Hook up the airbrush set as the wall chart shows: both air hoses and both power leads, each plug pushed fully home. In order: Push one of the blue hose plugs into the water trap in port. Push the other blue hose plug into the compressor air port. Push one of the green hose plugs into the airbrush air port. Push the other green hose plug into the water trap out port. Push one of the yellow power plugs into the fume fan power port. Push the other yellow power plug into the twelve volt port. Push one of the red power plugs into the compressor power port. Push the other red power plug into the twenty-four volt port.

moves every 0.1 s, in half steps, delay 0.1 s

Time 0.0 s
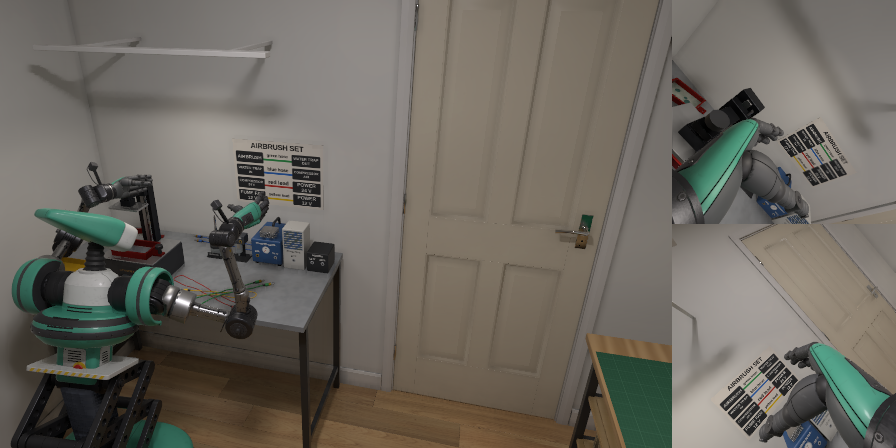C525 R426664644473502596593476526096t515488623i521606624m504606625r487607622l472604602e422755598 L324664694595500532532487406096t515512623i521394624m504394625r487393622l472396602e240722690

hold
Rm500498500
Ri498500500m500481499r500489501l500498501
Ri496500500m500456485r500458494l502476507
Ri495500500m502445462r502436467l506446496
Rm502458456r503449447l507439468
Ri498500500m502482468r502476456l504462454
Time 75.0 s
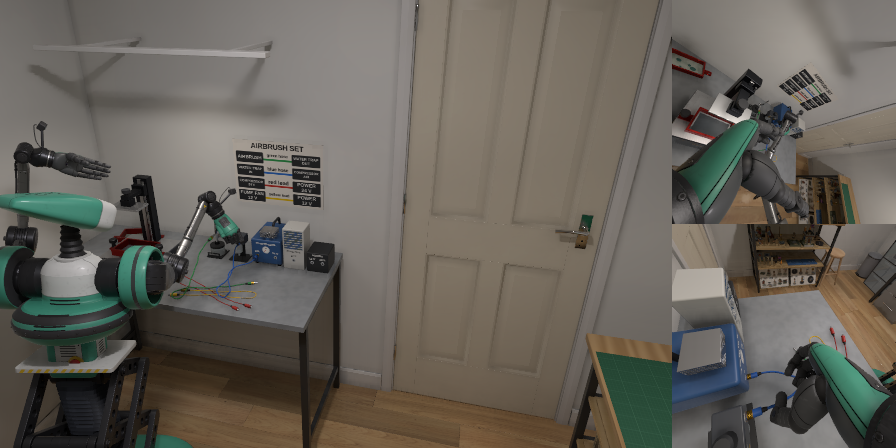C525 R401740716521588542558523422014t517526606i517567608m506544574r490540566l479540558e354730645 L295638660596516477485458411096t515512623i521394624m504394625r487393622l472396602e223703646

R523536427488534481500m500500501e468536477
R516548420486534483500e467540473
R512560420486534483500e469542467
R511572423486532483500e474544464
R512584433487528487500
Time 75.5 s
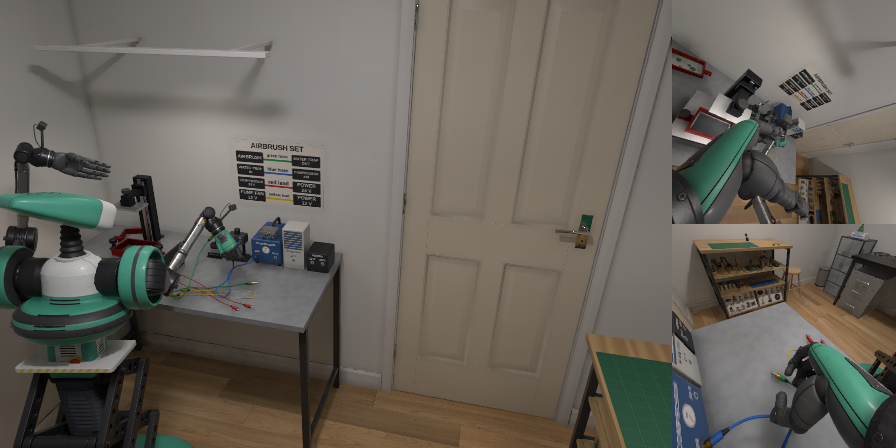C525 R407752696545586524536507407014t517526606i517567608m506544575r490540566l478539559e346740638 L295638660596516477485458411096t515512623i521394624m504394625r487393622l472396602e223702646

R513586450489524491500
R513576473493516493500e516530478
R511556487498508496500e521522486
R506530495e513512493
hold
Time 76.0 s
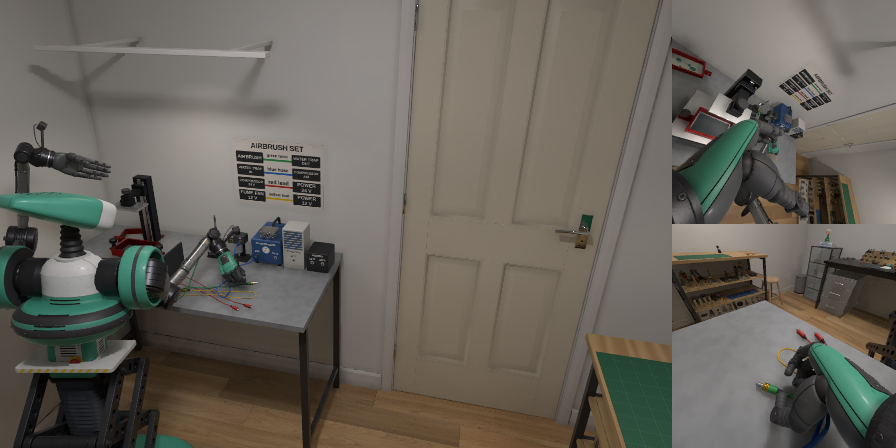C525 R411770686553584511522499402014t517526606i517567608m506544575r490540566l478539559e346749631 L296638660596516477485458411096t515512623i521394624m504394625r487393622l472396602e223702646

R500500500500500500500
hold
hold
R504502502
R506504501
R508506503
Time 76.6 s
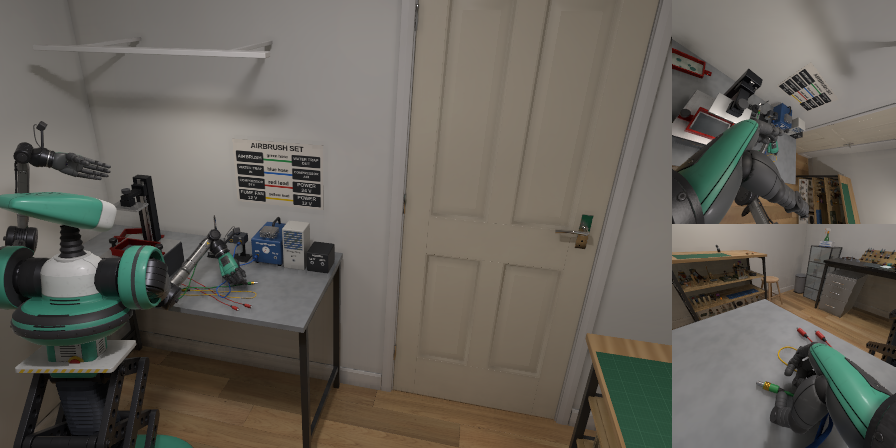C525 R411771687553584511522499402014t517526606i517567608m506544575r490540566l478539559e347749631 L295638660596516477485458411096t515512623i521394624m504394625r487393622l472396602e223703646

R510506503e514502501
R510504503e518504500
R508504501e514504501
R508506501e510502501
R508506503e510500501
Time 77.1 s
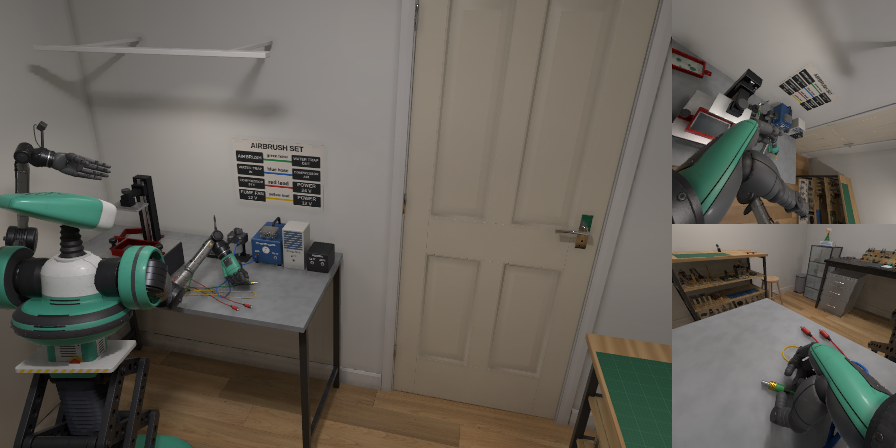C525 R414772687553584511521499402014t517526606i517567608m506544575r490540566l478539559e350750631 L296638660596516477485458411096t515512623i521394624m504394625r487393622l472396602e223703646

R506506503e510500501
R506506501e510502501
R506508501e510504499
R504510502e510504499
R502510500e508502497
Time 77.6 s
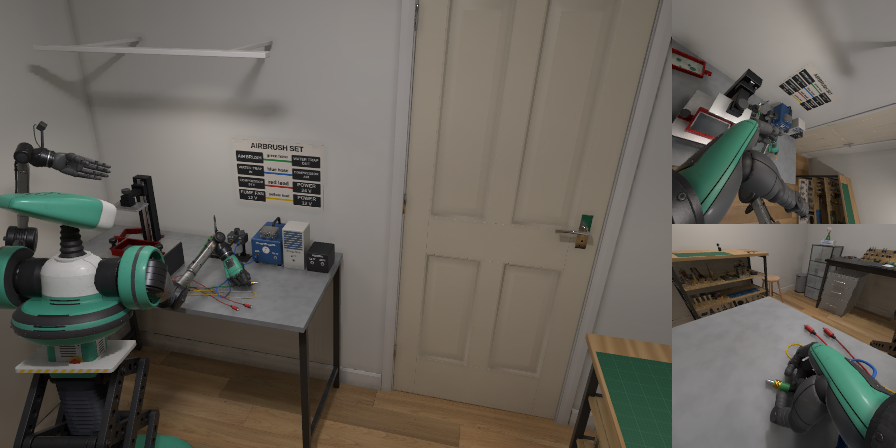C525 R415774688553584511521499402014t517526606i517567608m506544575r490540566l478539559e353750631 L295638660596516477485458411096t515512623i521394624m504394625r487393622l472396602e223703646

R502510500e506502497
R502510500e506502497
R500512500e506504497
R500510500e504504498
R500510500e504504498
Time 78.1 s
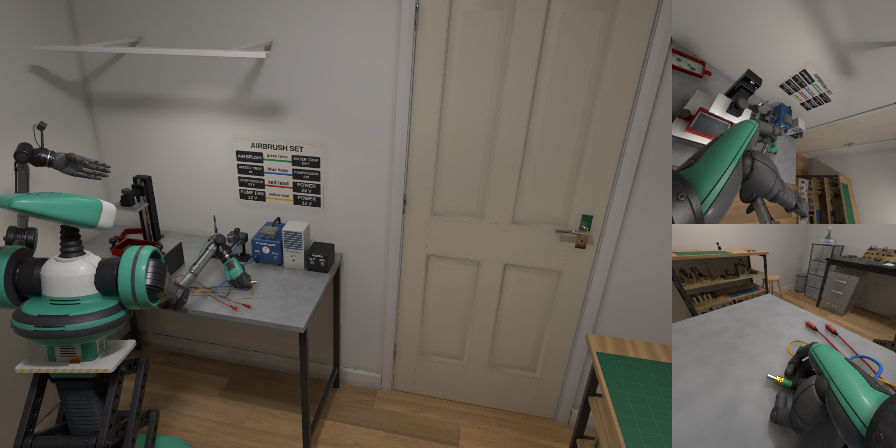C525 R416777688554584511521499402014t517526606i517567608m506544574r490540566l478539559e355751630 L295638660596516477485458411096t515512623i521394624m504394625r487393622l472396602e223702646

R500498500
hold
Rt500501500
R500500500m499500500
hold
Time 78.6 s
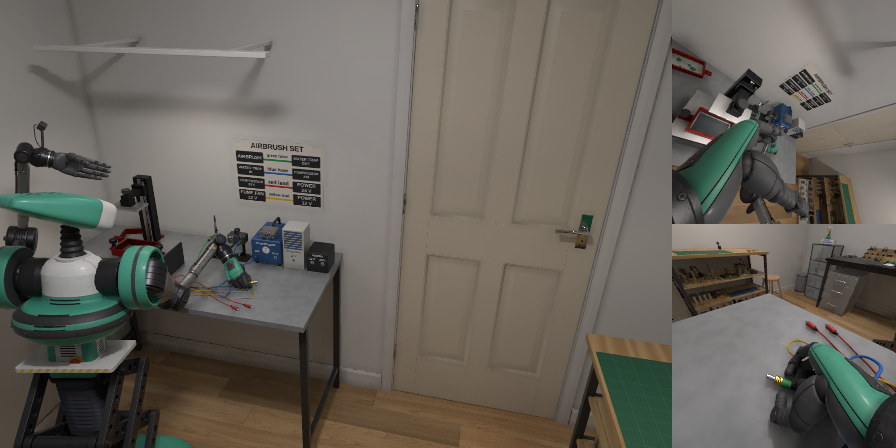C525 R416777688553584511521499402014t517527606i518567608m506544574r490540566l478539559e355751630 L296638660596516477485458411096t515512623i521394624m504394625r487393622l472396602e223703646

hold
hold
Rt500502500i500498500
Rt500504500i500495500m501500500
Rt500504500
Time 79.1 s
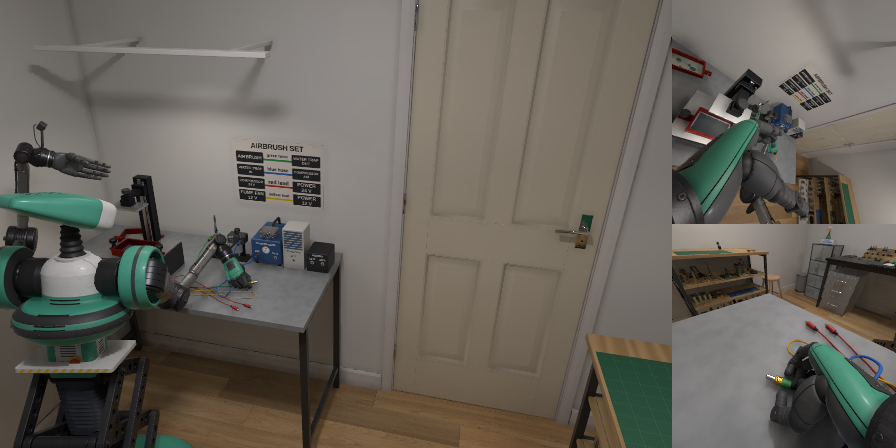C525 R416777688553584511521499402012t517528606i518566608m506544574r490540566l478539559e355751630 L295638660596516477485458411096t515512623i521394624m504394625r487393622l472396602e223703646

Rt500503500i500495500
Rt500502500i500495500
Rt500502500i500495500
Rt500502500i500495500
Rt500503500i500495500
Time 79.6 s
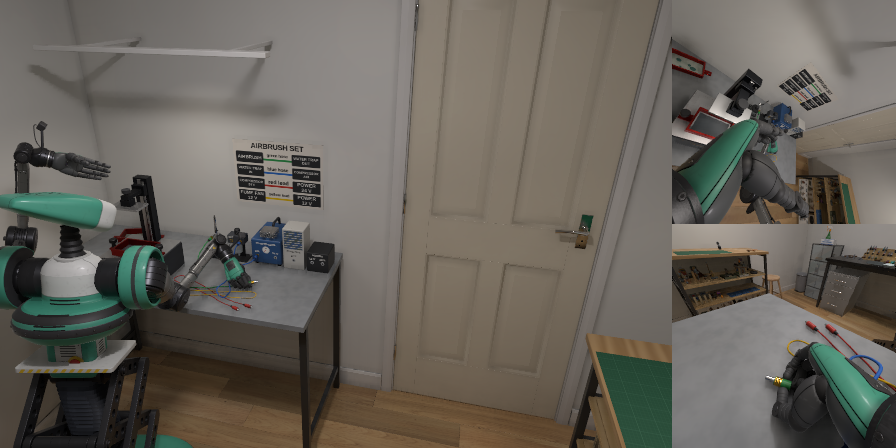C525 R416777688553584511521500402004t517533606i518559608m507543574r490540566l478539559e355751630 L295638660596516477485458411096t515512623i521394624m504394625r487393622l472396602e223703646

Rt500500499i500498499
Rt501504498i501495497m500500498r500500498l501500499
R500502500t501508496i502491495m500500497r500500497l501500497
Rt501510496i502490495m500500497
R500502498m500500497r500500497l501500497
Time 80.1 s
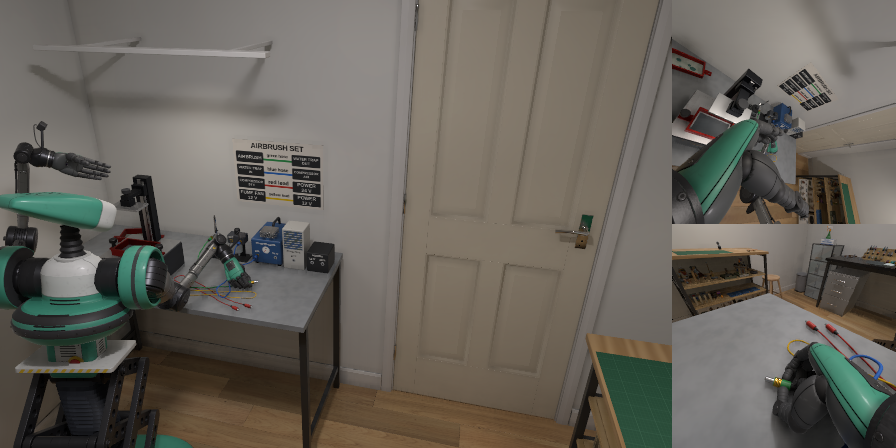C525 R416777688553584511521500402001t517534606i519556608m507544572r490540564l479539557e355751630 L295638660596516477485458411096t515512623i521394624m504394625r487393622l472396602e223703646

Rm500500497r500500497l501501498
Rt501510495m500500497l501501498
Rm500500497r500500497l500500498
hold
Rm500500497r500501497l500500498
hold
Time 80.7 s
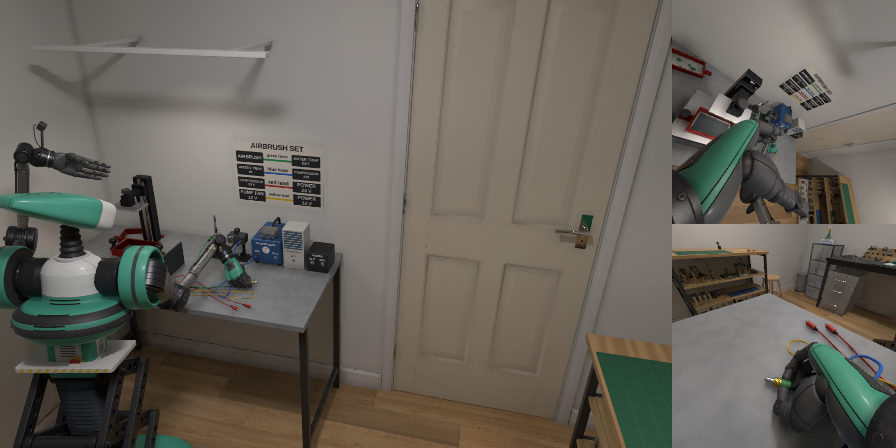C525 R416777688553584511521500402001t518534606i519556608m507544566r490540559l479540553e355751630 L295638660596516477485458411096t515512623i521394624m504394625r487393622l472396602e223703646

Rm500500497r500501498l500501498
hold
R502500500m500501498r499501499l500501499
R507480493500498502500e492500499
R514456483502496502500e489502495
R533442465506492501500i502490495r500501499l500501500e500518480
R553442443508488501500e519534464
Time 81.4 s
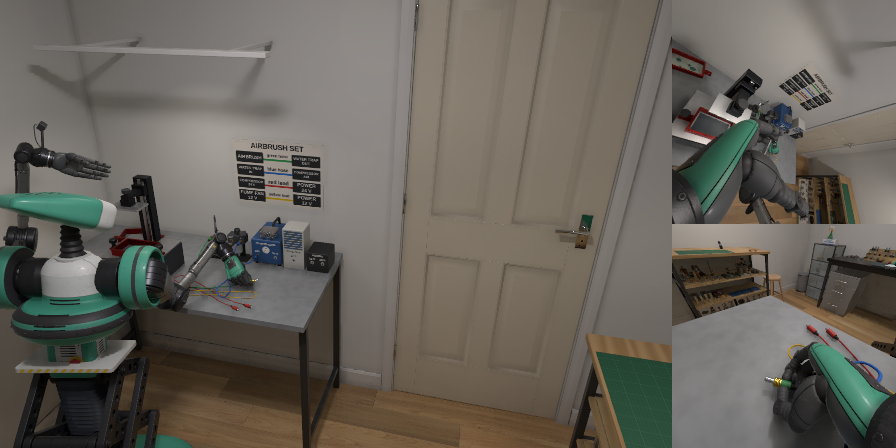C525 R417773687552584513523500403001t517534606i519556608m507545563r490542557l478541551e354752630 L296638660596516477485458411096t515512623i521394624m504394625r487393622l472396602e223703646

R568456429508484501500e536544452
R571468425508484501500e539542448
R567472421510482501500
R555470422512478503500
R522464440513472507500
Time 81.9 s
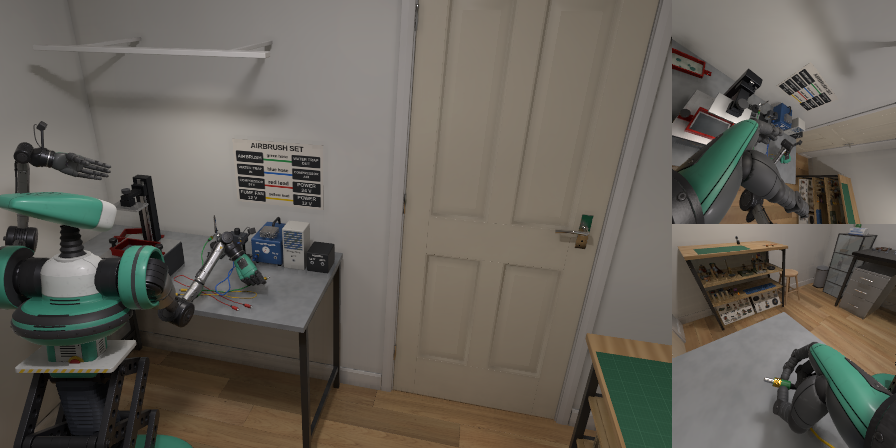C525 R433762670548584527536509407001t517534606i521556608m507545563r490542556l478542551e361761618 L296638660596516476485458411096t515512623i521394624m504394625r487393622l472396602e223703646

R486458461513470509500
R450458487511468511500e492510481
R426458505509468511500e476502496
R414460520509470511500e447490515
R409464531509472511500e426480527
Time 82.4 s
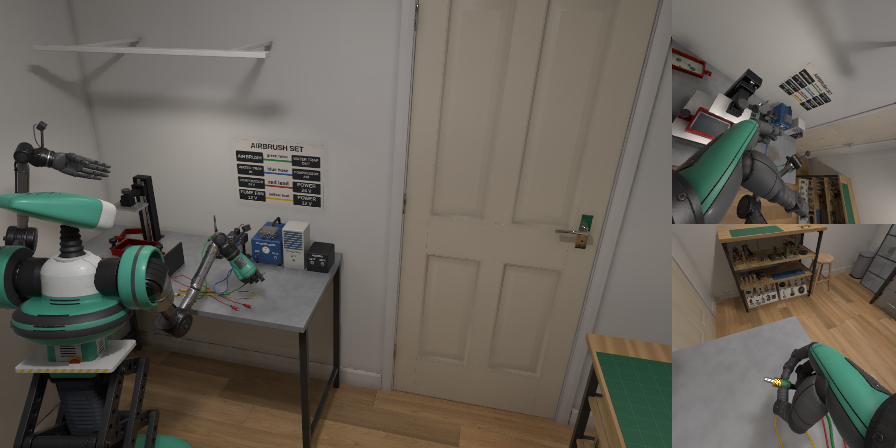C525 R427752663530583547559523422001t517534606i521556608m507545563r490542556l478542551e359765611 L296638659596516477485458411096t515512623i521394624m504394625r487393622l472396602e222703646

R409468541507472513500e428474529
R412474547507472513500e436472526
R419480556507472513500e448472523
R426488567507472513500
R435494579505472514500e480476524
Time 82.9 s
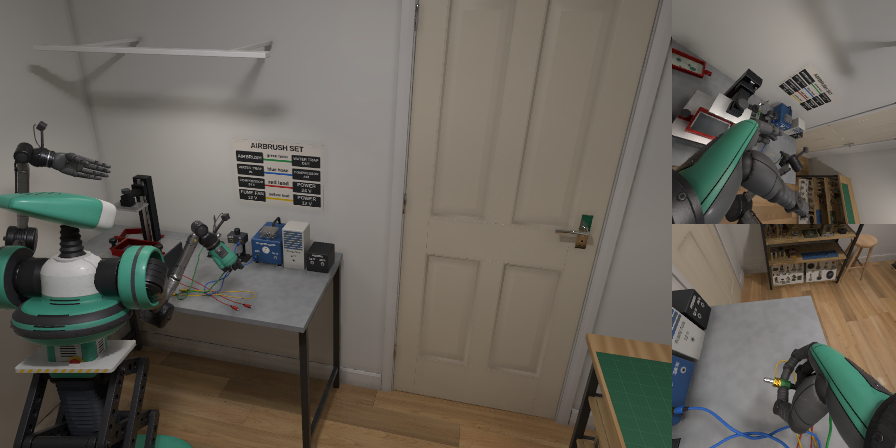C525 R403744674508581558573535441001t517534606i521556608m507545563r490542556l478542551e342759618 L295638660596516477485458411096t515512623i521394624m504394625r487393622l472396602e223703646

R444502586506474516500t502510495r500501499e500482524
R455510593506476516500e522488524
R465518596505476514500e541492524
R471522599503478512500e553492525
R476524601503480512500e561490526
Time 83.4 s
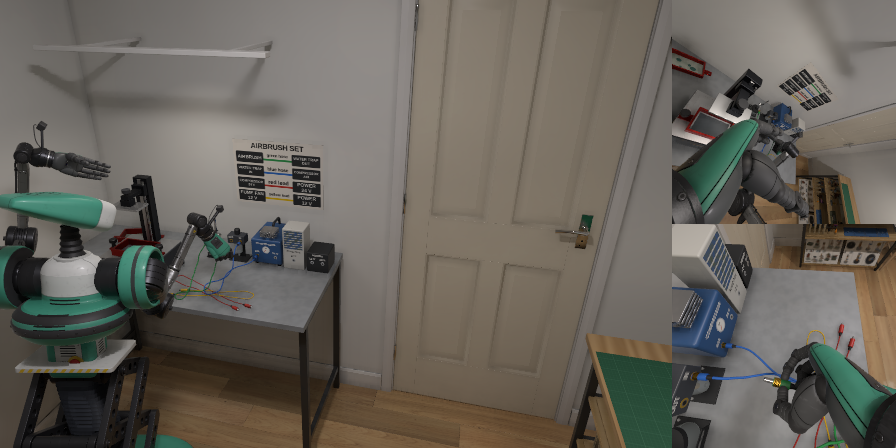C525 R388746697484578561579547461001t518534606i521556608m507545563r490543556l478542551e344755624 L295638660596516477485458411096t515512623i521394624m504394625r487393622l472396602e222703646

R483526598505482512500e567486528
R493526593505484512500e567482526
R501524574503488508500e556480521
R507518554503494506500e536482517
R507510527
